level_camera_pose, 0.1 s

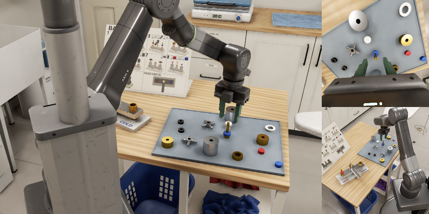R 241 639 1015, 0 100 0, 80 0 -59, 46. Base. Camera 737, 0 51 86, 100 0 0
R560660504500600500580500441046 B500500500

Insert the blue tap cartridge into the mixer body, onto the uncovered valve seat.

R560662504500600500580500441024
